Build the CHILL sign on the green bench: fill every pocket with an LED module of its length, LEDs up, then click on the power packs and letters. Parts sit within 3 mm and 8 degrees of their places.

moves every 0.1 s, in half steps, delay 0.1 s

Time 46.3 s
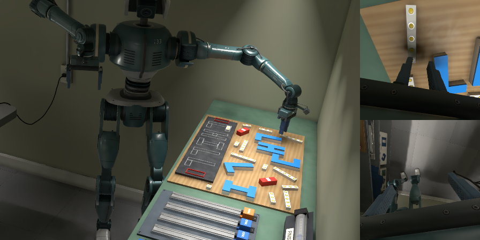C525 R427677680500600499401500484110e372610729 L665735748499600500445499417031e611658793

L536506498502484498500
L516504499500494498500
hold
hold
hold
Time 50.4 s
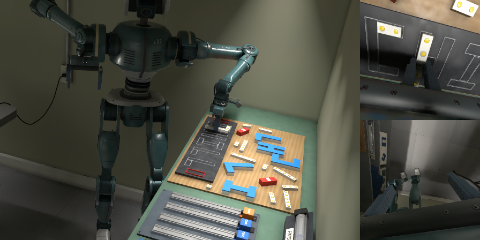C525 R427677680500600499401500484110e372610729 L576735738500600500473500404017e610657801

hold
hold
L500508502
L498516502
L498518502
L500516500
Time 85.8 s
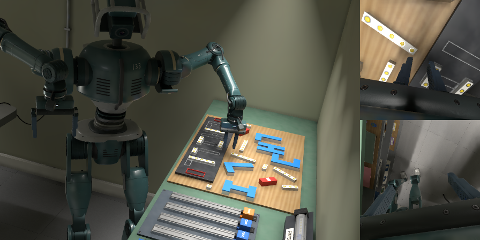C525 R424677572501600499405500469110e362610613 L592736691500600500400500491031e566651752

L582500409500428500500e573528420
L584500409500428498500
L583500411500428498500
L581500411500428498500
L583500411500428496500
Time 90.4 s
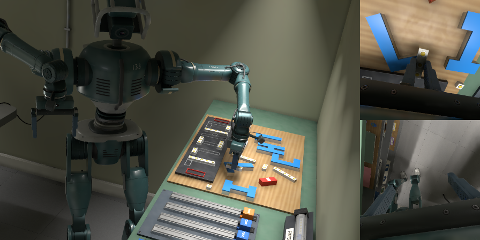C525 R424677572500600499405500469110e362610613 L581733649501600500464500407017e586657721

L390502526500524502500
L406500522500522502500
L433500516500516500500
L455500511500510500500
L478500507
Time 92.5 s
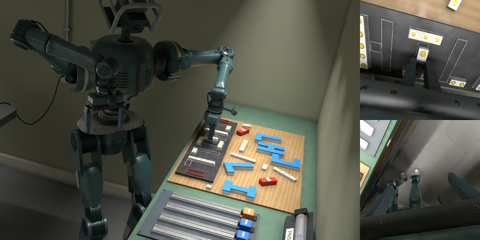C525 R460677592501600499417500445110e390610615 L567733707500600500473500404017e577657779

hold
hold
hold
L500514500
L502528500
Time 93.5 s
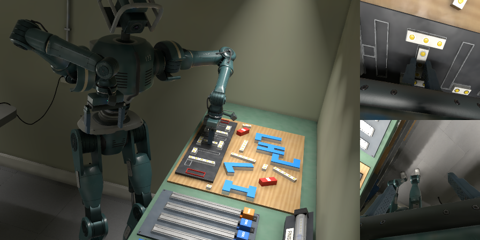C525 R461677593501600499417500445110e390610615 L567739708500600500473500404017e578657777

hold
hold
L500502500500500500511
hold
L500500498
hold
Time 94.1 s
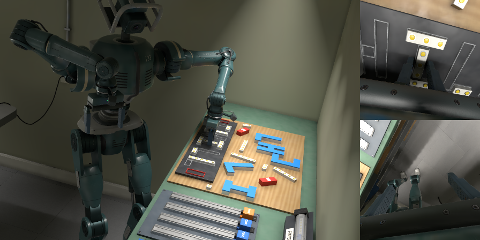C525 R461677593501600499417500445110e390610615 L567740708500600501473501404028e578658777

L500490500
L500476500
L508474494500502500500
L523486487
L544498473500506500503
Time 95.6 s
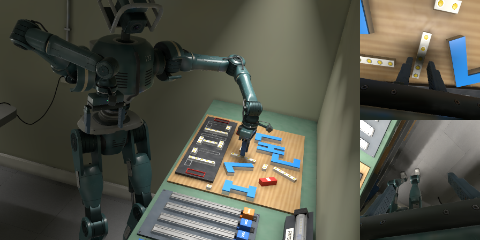C525 R461677592501600499417500445110e390610615 L603737686500600501457501410031e588659756

hold
L500500500
L500504500
L500514500500502500500
L500522500
L500524500
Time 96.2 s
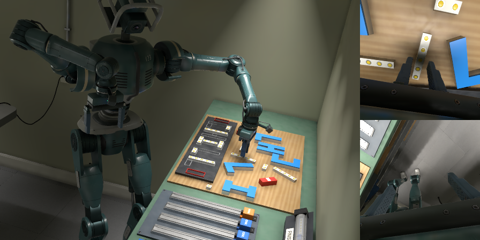C525 R461677593501600499417500445110e390610615 L603739686500600501456501410031e588660755

L500520500
L500514500
L500508500498500500481
hold
hold
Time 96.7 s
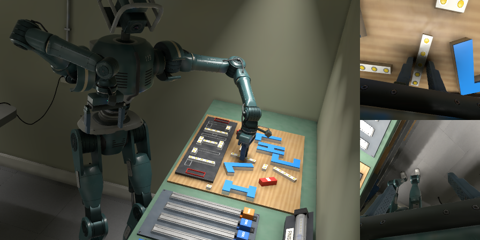C525 R461677592501600499417500445110e390610615 L603743686500600500457500410020e588661755

hold
hold
L500500500500500500494
L500492500
L500480500
L498468502
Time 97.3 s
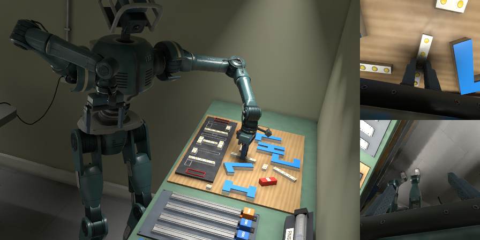C525 R461677593501600499417500445110e390610615 L603741686500600500457500410017e588660755

L494460506
L485464519500498500500
L472478536500496500500
L456492560502492500500
L441498579502490502500
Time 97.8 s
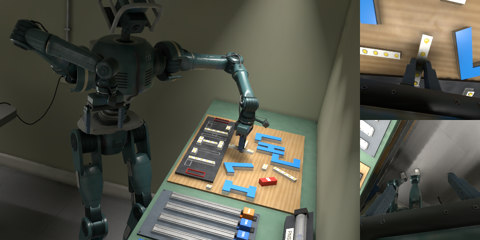C525 R461677592501600499417500445110e390610615 L597734694501600500459500409017e585658765

L430500594500488502500
L424500602500488500500
L426500598500488500500e432486594
L433502588500488502500e429488584
L446504571500490502500e438490562
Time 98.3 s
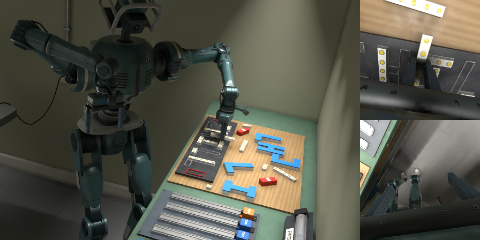C525 R461677593501600499417500445110e390611615 L578734719500600500470500405017e568655790

L465506548e455490541
L480506527502498500500
L491504512
hold
hold
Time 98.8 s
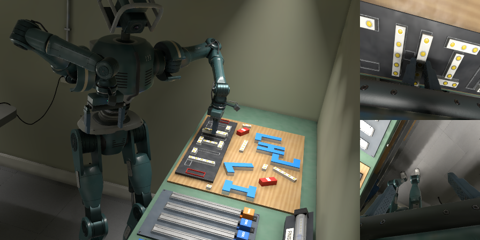C525 R461677592501600499417500445110e390610615 L573735727500600501473501404017e561653796

L502508500
L502518500
L502520500
L502516500
L500512500498500500500
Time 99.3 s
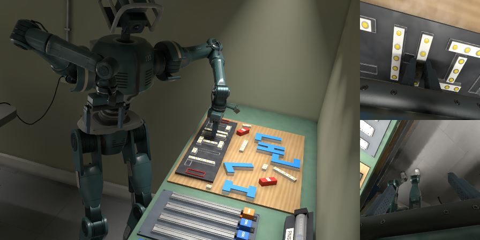C525 R461677593501600499417500445110e390610615 L573739726500600501473501404017e563653795

L498508500
L500504500
hold
hold
L500500500
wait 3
L500500500500500500511
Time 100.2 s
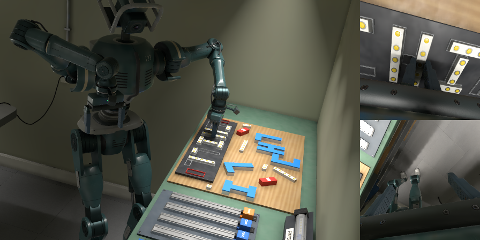C525 R461677593501600499417500445110e390610615 L573739726500600500473500404017e563653795

hold
L500500498
hold
L500494500
L500480500
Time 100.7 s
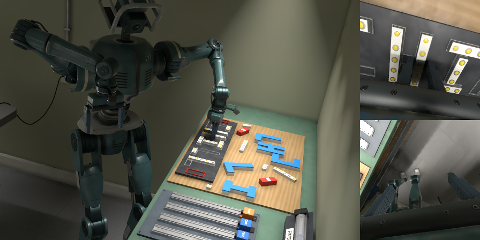C525 R461677593501600499417500445110e390610615 L573739726500600500473500404028e563653794

L504472494
L519482481500504500500
L538496464500510500503
L561502446502514500500
L578500429500518500500
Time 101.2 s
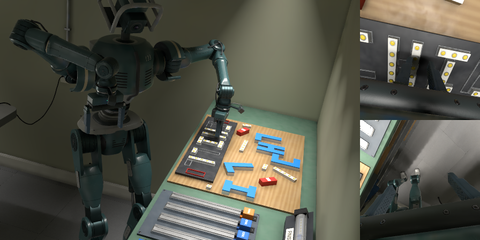C525 R461677593501600499417500445110e390610615 L581735719500600500467500406031e569655789

L589500415500522500500
L598500410500524500500
L600500408500524500500
L600500408500524500500
L598500410500524498500e540504394
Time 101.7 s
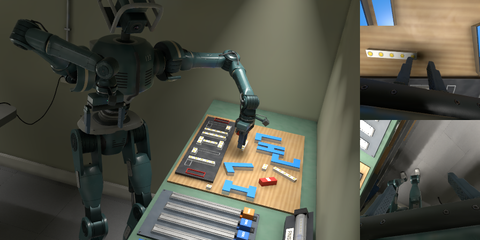C525 R461677593501600499417500445110e390610615 L607735695499600500447500415031e585659764

L602500408500524498500
L604498408500524498500
L595502414500522498500
L583504425498518498500
L570504438498516498500
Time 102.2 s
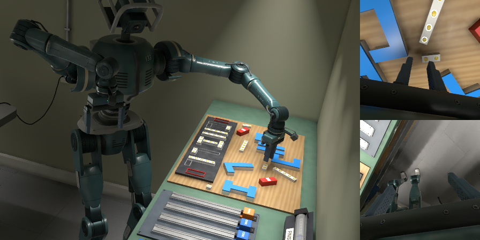C525 R461677592501600499417500445110e390610615 L630735673499600500432500427031e590661737

L551506455500512498500
L534506470500508498500
L519506489
hold
L502500502
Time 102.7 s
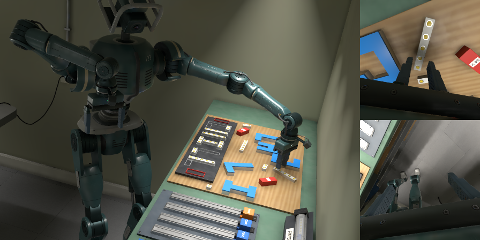C525 R461677592501600499417500445110e390610615 L640737664500600500426500433031e587666715

hold
L502502500
L500512500
L498520500500502500500
L498524500
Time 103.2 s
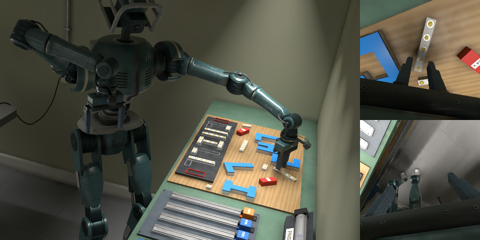C525 R461677593501600499417500445110e390610615 L640739664500600500426500433031e587667715

L500522500
L500518498
L500510498500500500481
hold
L500502502
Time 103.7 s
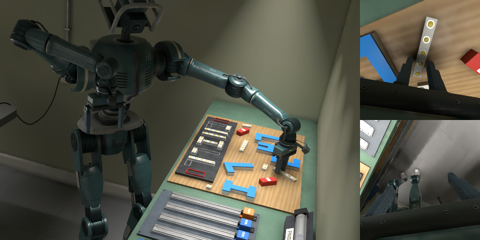C525 R461677592501600499417500445110e390610615 L640743663500600500426500433021e586669713

hold
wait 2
L500498500500500500494
L500486500
L500472500
L496462502500504500500
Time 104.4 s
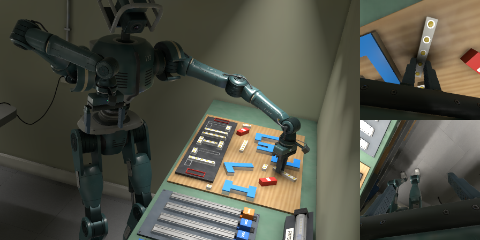C525 R461677592501600499417500445110e390610615 L640741664500600500426500433017e587667714

L490460503500510500500
L475472509500526500500
L459488514500542502500
L441498519500560502500
L426500524502576502500
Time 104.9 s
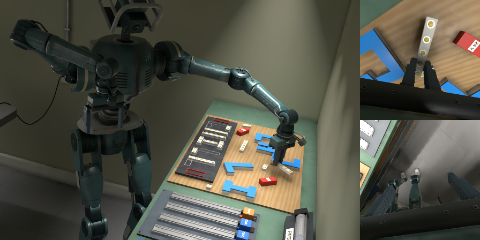C525 R461677593501600499417500445110e390610615 L633734666500600500412500453017e590662728

L418500527502586502500
L414500527500588502500e500486566
L412502529500590504500e499486558
L412502529500592504500
L412500529502592502500
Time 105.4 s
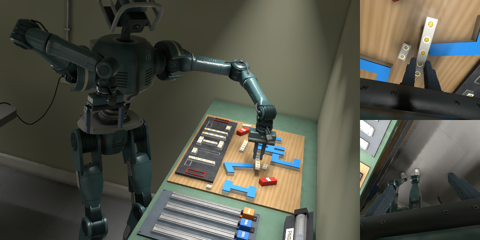C525 R461677593501600499417500445110e390610615 L613734673501600500403501524017e590659742

L412498527500590502500
L412500527500590502500
L412500527502590502500
L412500529502590502500
L416502529502588502500
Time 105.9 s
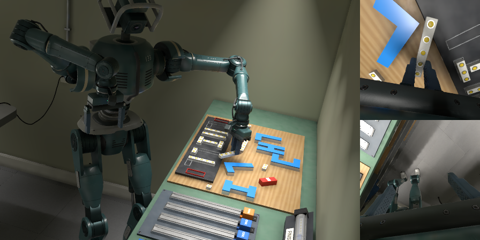C525 R461677593501600499417500445110e390610615 L587734681501600500462500593017e588659755

L424502526500580502500
L435504520500568502500e498498508
L453506515502548502500e500496500
L471506510502530502500
L486504505500516502500
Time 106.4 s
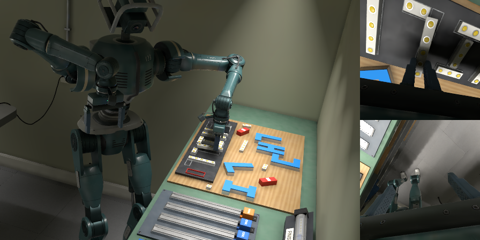C525 R461677593501600499417500445110e390610615 L570735687500600500523500597017e587659757

hold
hold
L500500498
L500506498
L498512500500500498500
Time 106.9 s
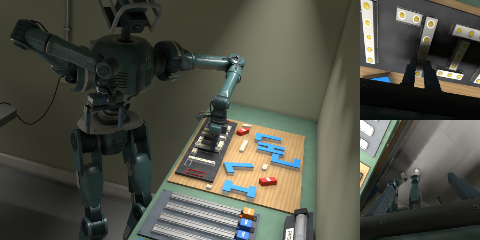C525 R461677593501600499417500445110e390610615 L569736687499600500527500596017e587659757

L498516500
L498514500
L500512500
L500508500
L500504500
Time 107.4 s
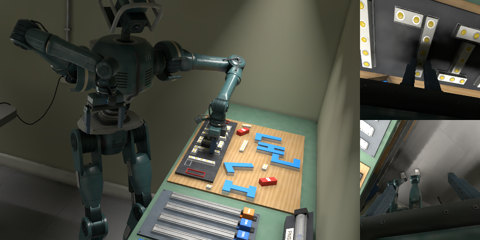C525 R461677593501600499417500445110e390610615 L568739687500600500527500596017e588660756

hold
hold
L502502500500500500511
hold
L500500500
hold
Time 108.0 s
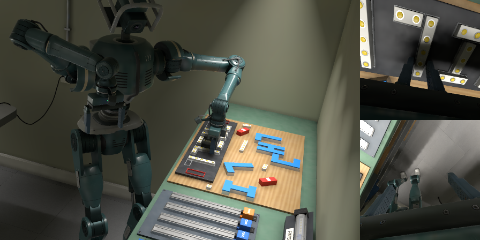C525 R461677593501600499417500445110e390610615 L568739687501600500527500596028e588660756

L500490500
L500476500
L510474497500494500500
L527486492500480500500
L553498483500460500503
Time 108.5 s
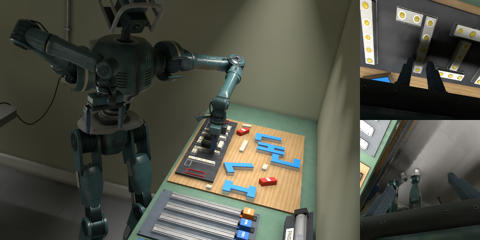C525 R461677593501600499417500445110e390610615 L570735687501600500524500597028e587659757

L580502475500442500500
L600500470500426500500
L612500467500414500500
L620500463500410498500e511496455
L624500463500408498500
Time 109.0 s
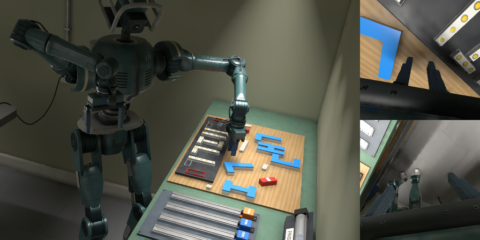C525 R461677593501600499417500445110e390610615 L595735679499600500460499592031e589659750

L618498463498412496500
L604502468498422498500
L584506475500438498500
L559508481500456498500
L533506490500476498500
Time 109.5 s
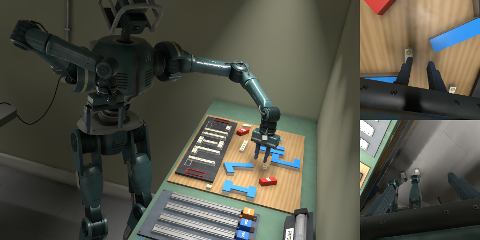C525 R461677593501600499417500445110e390611615 L622736670499600500410499543031e591661735

hold
hold
L500502500
hold
hold
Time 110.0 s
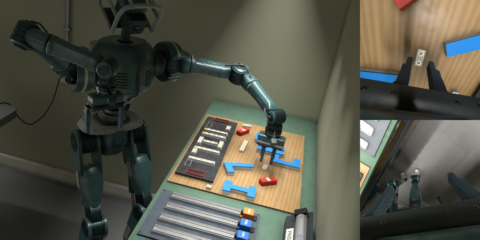C525 R461677593501600499417500445110e390611615 L625736670500600500407500537031e590662734

L500510498
L500520498
L500524498
L500524500
L500518500
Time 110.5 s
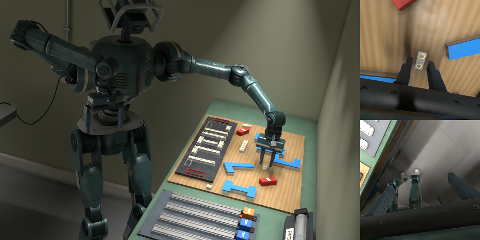C525 R461677593501600499417500445110e390611615 L625741669500600500407500537031e590664732

L500512500500500500481
L500506500
L500504500
hold
L500498500
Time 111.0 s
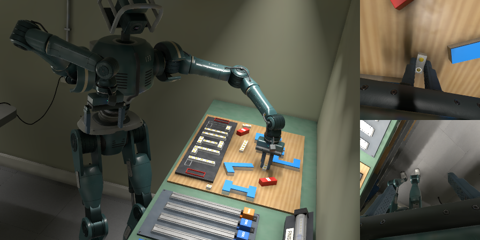C525 R461677593501600499417500445110e390611615 L625743669500600500407500537017e590664732

L500488500
L500474500500500500494
L494462500
L486458497
L468470496
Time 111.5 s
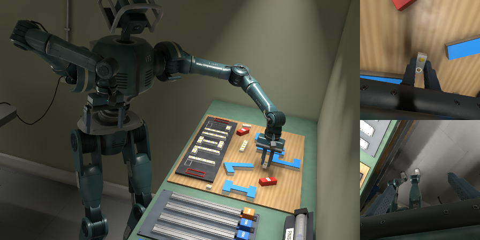C525 R461677593501600499417500445110e390611615 L625738669500600500407500537017e590662733

L448484493500498500500
L422496489500496500500
L403500488500496500500
L391500487500496500500e499492510
L385500485500496500500e500494500
